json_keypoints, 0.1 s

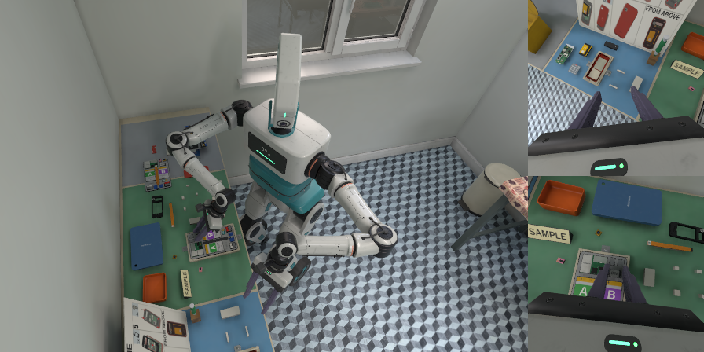R 474 -65 859, 44 -25 -86, -50 -87 0, 31. L 529 336 982, 50 3 -87, 7 -100 0, 70. Base. Camera 824 588 2122, -48 -42 -77, -70 71 5
{"right": {"points": [421.9, -34.7, 962.7, 487.2, -42.5, 859.2, 461.8, -86.8, 859.1]}, "left": {"points": [468.5, 332.3, 1086.3, 531.8, 291.4, 982.6, 525.3, 381.1, 982.2]}, "base": [0.0, 0.0, 0.000]}

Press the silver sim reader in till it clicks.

{"right": {"points": [422.0, -34.9, 968.5, 479.5, -56.1, 864.9, 469.6, -73.5, 864.9]}, "left": {"points": [468.4, 332.4, 1086.3, 531.7, 291.4, 982.7, 525.2, 381.1, 982.3]}, "base": [-0.1, 0.0, 0.000]}
